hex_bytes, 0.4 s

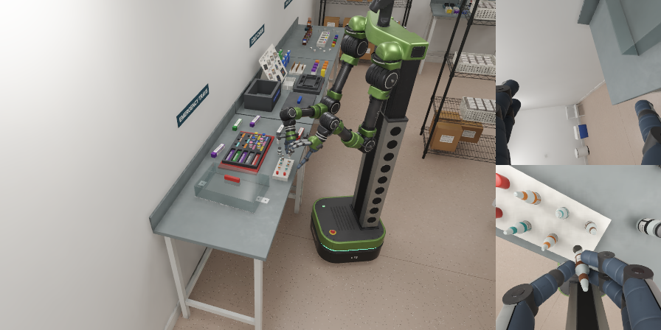R 229 1269 1770, -1 100 0, -24 0 97, 5, tips 0 -10 145, 12 11 146, -12 11 147. L 218 1047 1427, -83 33 -46, 30 94 13, 126, tips 0 75 145, 12 -74 147, -12 -74 147. Base. Camera 1364, -1 61 79, 100 2 0

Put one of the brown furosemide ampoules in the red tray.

A54C11703803806A31FFF8008107FC8007EF7FE8007E67F6800800800800800800000800800800800800800800800800800800800
